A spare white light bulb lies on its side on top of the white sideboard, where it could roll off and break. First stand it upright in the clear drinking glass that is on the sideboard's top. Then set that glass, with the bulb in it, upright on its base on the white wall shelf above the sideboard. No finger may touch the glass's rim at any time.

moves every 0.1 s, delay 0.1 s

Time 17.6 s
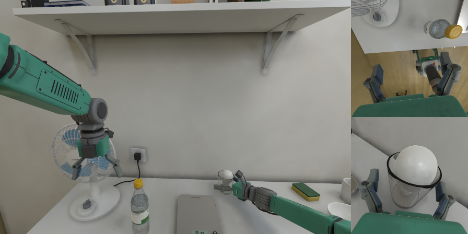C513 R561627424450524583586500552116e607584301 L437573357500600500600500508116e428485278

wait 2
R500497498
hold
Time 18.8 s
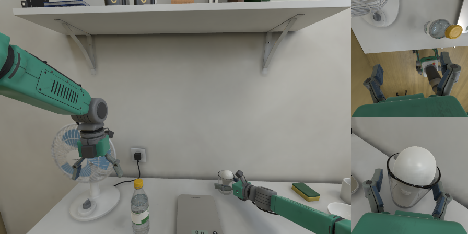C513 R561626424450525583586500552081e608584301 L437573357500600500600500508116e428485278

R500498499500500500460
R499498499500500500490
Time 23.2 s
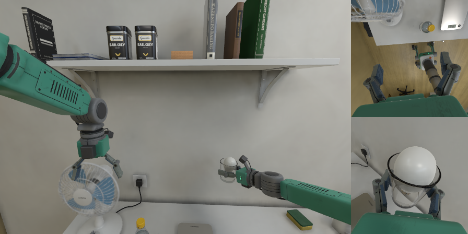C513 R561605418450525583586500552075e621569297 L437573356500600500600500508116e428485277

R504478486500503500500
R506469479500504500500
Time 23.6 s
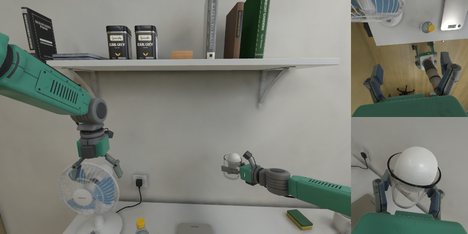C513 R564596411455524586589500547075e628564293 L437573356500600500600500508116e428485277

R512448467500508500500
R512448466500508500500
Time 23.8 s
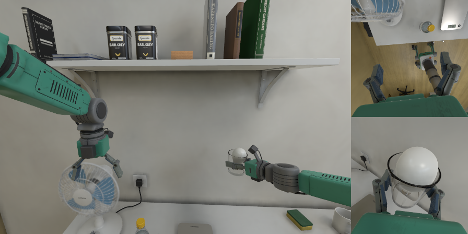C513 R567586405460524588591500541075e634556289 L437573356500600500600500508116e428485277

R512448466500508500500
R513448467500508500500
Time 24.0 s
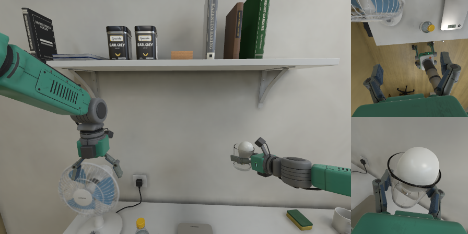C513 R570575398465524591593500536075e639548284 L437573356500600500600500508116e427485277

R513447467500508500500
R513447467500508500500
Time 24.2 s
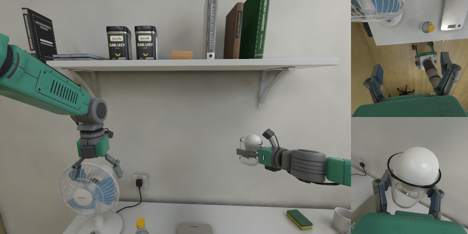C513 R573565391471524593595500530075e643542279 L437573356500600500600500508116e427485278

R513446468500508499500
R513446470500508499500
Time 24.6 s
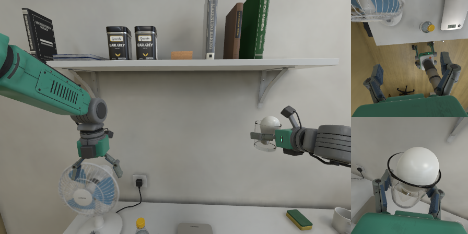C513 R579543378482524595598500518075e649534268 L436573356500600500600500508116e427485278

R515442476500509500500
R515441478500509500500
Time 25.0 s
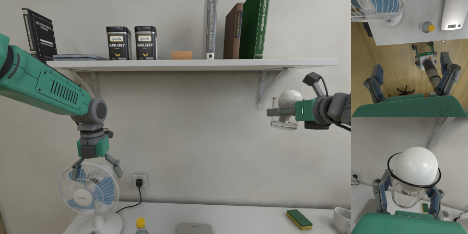C513 R586520368495524597600500505075e650528262 L436573357500600500600500508116e427485278

R516439486501510500500
R516438487501510500500
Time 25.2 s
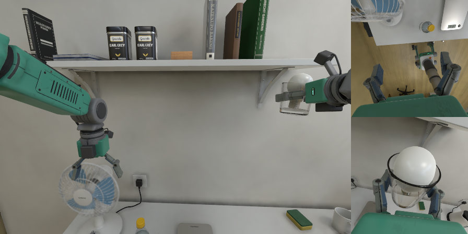C513 R590505365504524597600500496075e649523262 L436573357500600500600500508116e427485278

R516439488500510500500
R516439489500509500500
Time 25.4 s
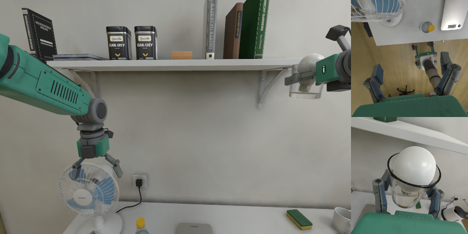C513 R593496363509524597600501491075e648520262 L436573357500600500600500508116e427485278

R517440490500510499500
R517441494501510499500
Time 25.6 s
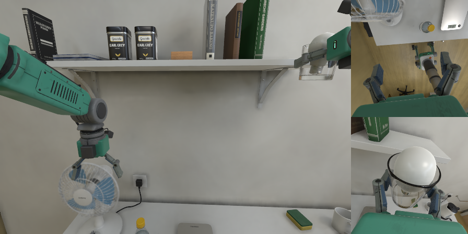C513 R598480361517525595598500482075e643511262 L436573357500600500600500508116e427485278

R515445505501509500500
R514452518501508500500
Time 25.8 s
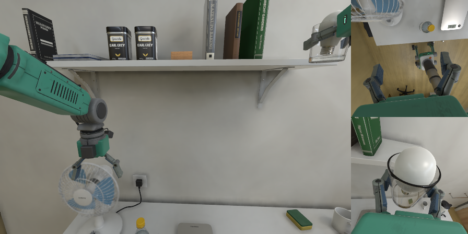C513 R601471361522524594597500477075e642508263 L436573357500600500600500508116e427485278

R511467532501506500500
R508480542501504499500
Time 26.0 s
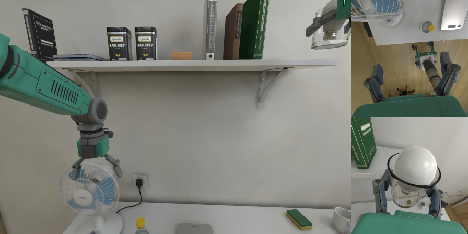C513 R605462366527525593596500472075e636502266 L436573357500600500600500508116e427485278

R505491546501502499500
R503498546
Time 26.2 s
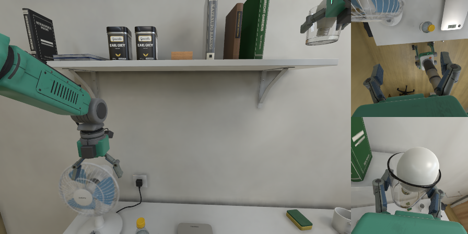C513 R606459376530525592595500469075e631498270 L436573357500600500600500508116e427485278

R502501546e475502529
R501502545
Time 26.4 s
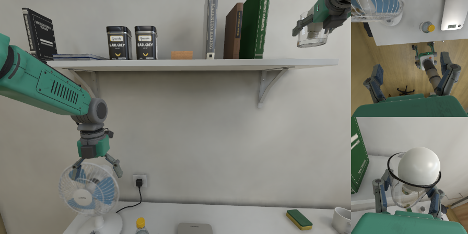C513 R608460388530525592595500469075e623497278 L437573356500600500600500508116e428485278

R501502542
R500502537
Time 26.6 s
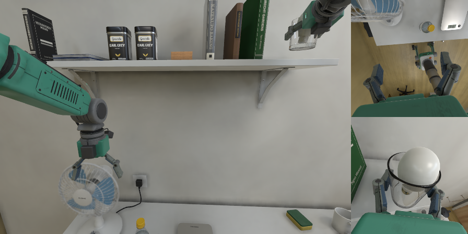C513 R608461398530525592595500469075e616497283 L437574356500600500600500508116e427485278

R499501525
R499499514
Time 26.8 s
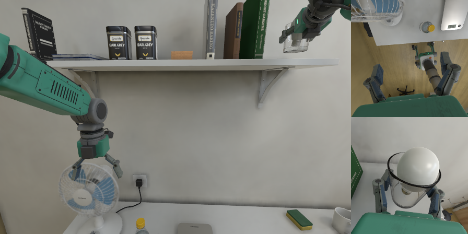C513 R608461403530525592595500469075e613497285 L437574356500600500600500508116e428485277

R499498505
L499498498
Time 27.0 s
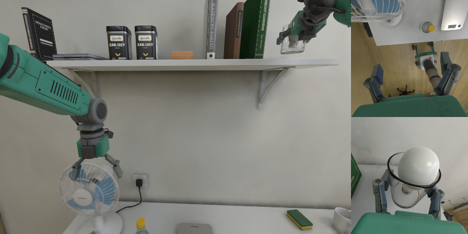C513 R609461406530524592595500469075e610497287 L437574356500600500600500508116e428485277

hold
hold
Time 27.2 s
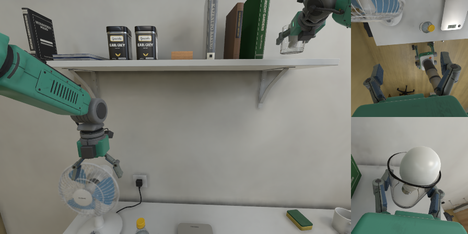C513 R609461406530524592595500469075e609497288 L437573356500600500600500508116e428485277

hold
hold
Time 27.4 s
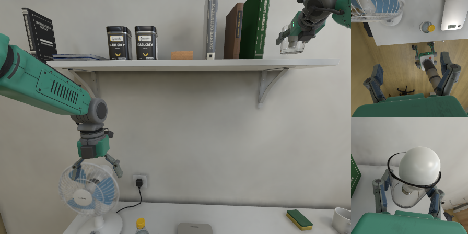C513 R609462406530524592595500469075e609497288 L437573356500600500600500508116e428485277

R497498497
hold
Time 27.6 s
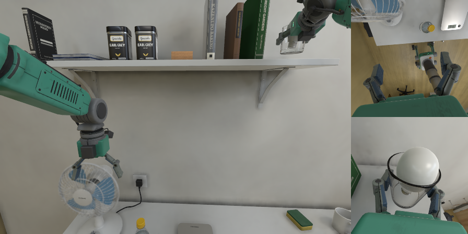C513 R609462406530524592595500469075e609497288 L437574356500600500600500508116e428485277

hold
hold
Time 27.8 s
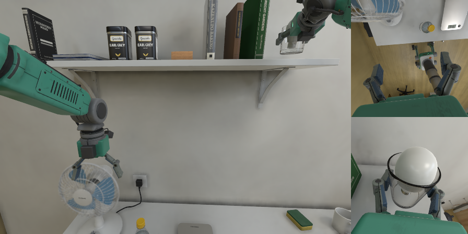C513 R608462406530524592595500469075e609497288 L437574356500600500600500508116e428485278

R498503497
R498509496
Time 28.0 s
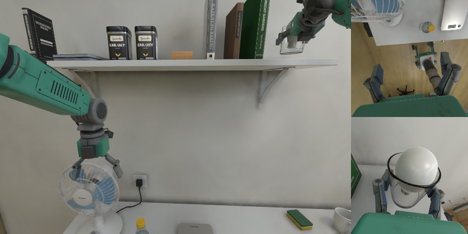C513 R608462406530524592595500469075e610497288 L437574356500600500600500508116e428485277

R498514497
R499514498
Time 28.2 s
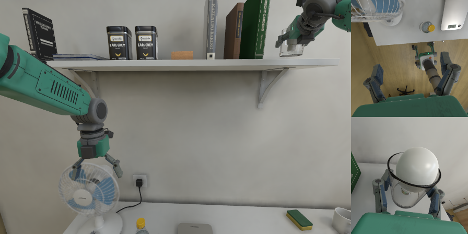C513 R608465406530524592595500469075e612498287 L437574356500600500600500508116e428485278

R499512498499500500500
R498507497
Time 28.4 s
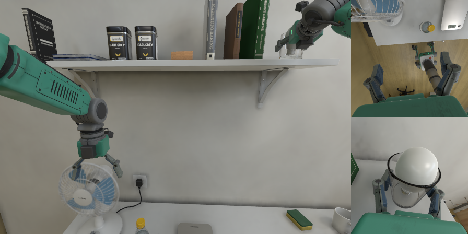C513 R609468406530524592595500469075e614500287 L437573356500600500600500508116e428485278

R497502497
hold
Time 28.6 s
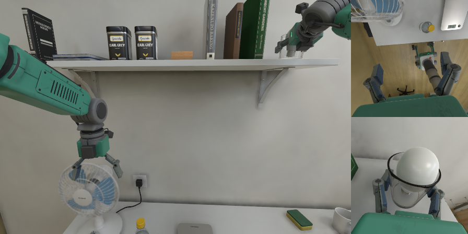C513 R608469406530524592595500469075e615500287 L437573356500600500600500508116e428485278

hold
hold
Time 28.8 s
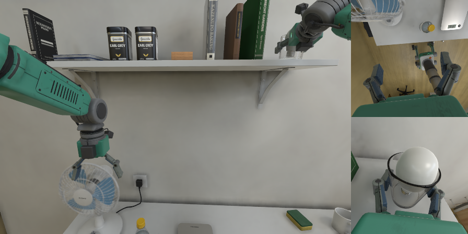C513 R608469406530524592595500469075e615500287 L437573357500600500600500508116e428485278

R499503500500500500540
hold
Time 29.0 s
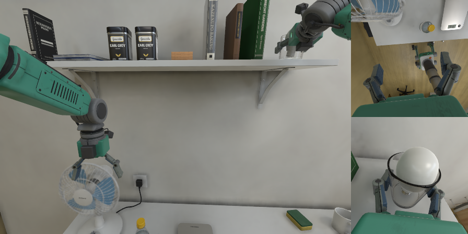C513 R608469406530524592595500469075e615500287 L437574357500600500600500508116e428485278

hold
hold
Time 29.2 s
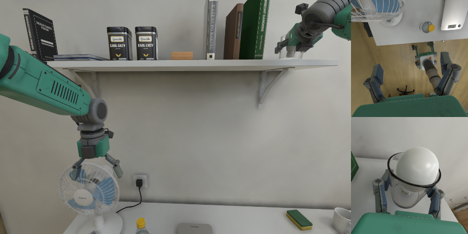C513 R608469406530524592595500469076e616500287 L437574357500600500600500508116e428485278

R499500499
hold
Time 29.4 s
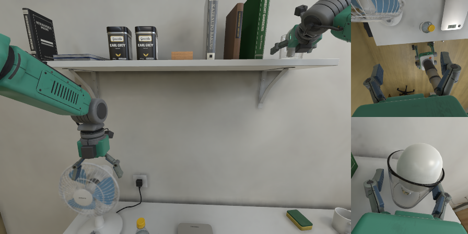C513 R608470406530524592595500469113e616501287 L437574357500600500600500508116e428485278

hold
hold
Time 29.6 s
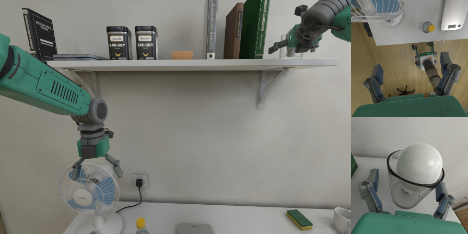C513 R608470406530524592595500469116e616501287 L437574356500600500600500508116e428485278

R497498494
R495497488
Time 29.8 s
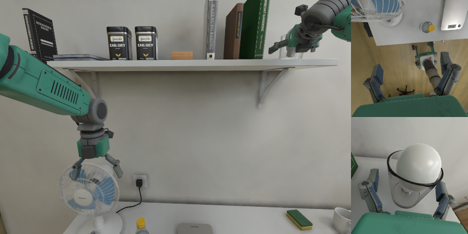C513 R608470406530524592595500469116e616501287 L437573356500600500600500508116e428485278

R492496477
R488495465
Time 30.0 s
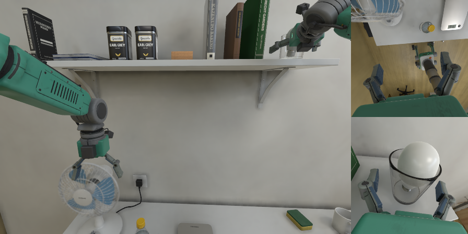C513 R607470403530524592595500469116e617501285 L437574356500600500600500508116e428485278

R485494455
R483494451
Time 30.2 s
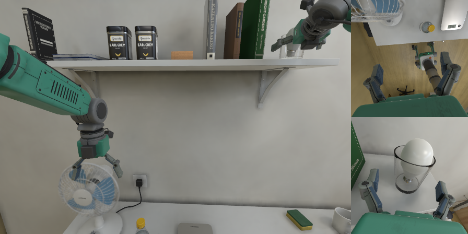C513 R605469395530524592595500469116e622500282 L437574356500600500600500508116e428485278

R484494452
R484494454e513501486
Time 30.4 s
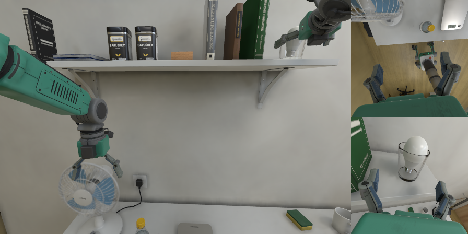C513 R602468385530523593595500469116e626500277 L437573356500600500600500508116e428485278

R486495462
R490496473
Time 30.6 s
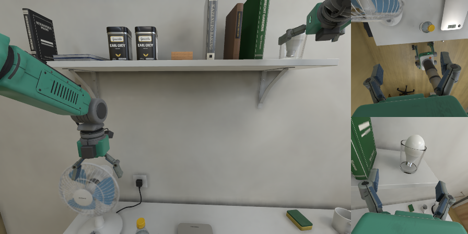C513 R599468376530523593595500469116e630500273 L437573357500600500600500508116e428485278

R494497485
R496498493
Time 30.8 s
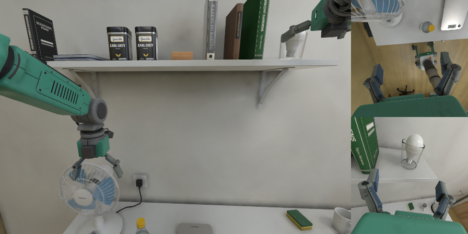C513 R597467371530524592595500469116e631500271 L437573357500600500600500508116e428485278

hold
hold
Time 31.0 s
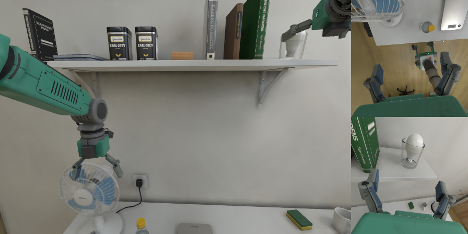C513 R597467371530524592595500469116e631500271 L437574357500600500600500508116e428485278

hold
hold
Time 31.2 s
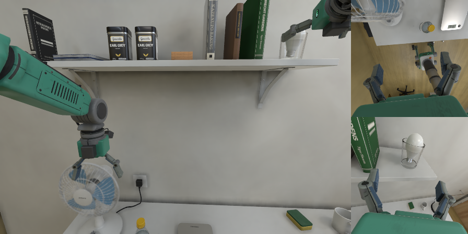C513 R597467371530524592595500469116e631500271 L437574357500600500600500508116e428486278

hold
hold
